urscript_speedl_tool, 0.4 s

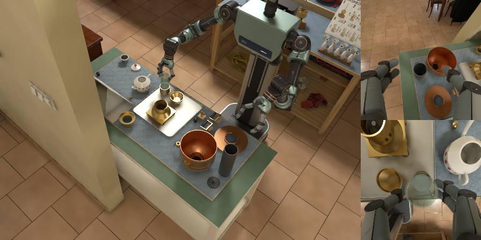R -44 1517 1500, -15 97 -18, -76 0 65, 50, tips 0 -34 145, 12 33 146, -12 33 146. L 355 1229 927, -58 70 -41, -58 0 82, 89, tips 0 54 146, 12 -52 147, -12 -52 147. Base. Camera 1664, 3 80 61, 100 -4 0

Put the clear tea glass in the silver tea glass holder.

speedl(in_tool([-0.005, 0.000, 0.023, 0.00, 0.00, 0.00]), a=5) # right
rq_move(184) # right
set_thumb([0.000, 0.000, 0.000]) # right
set_index([0.000, 0.000, 0.000]) # right
set_middle([0.000, 0.000, 0.000]) # right
speedl(in_tool([0.000, 0.000, 0.000, 0.00, 0.00, 0.00]), a=5) # left
rq_move(75) # left
set_thumb([0.000, 0.000, 0.000]) # left
set_index([0.000, 0.000, 0.000]) # left
set_middle([0.000, 0.000, 0.000]) # left
set_base([0.000, 0.000, 0.000])
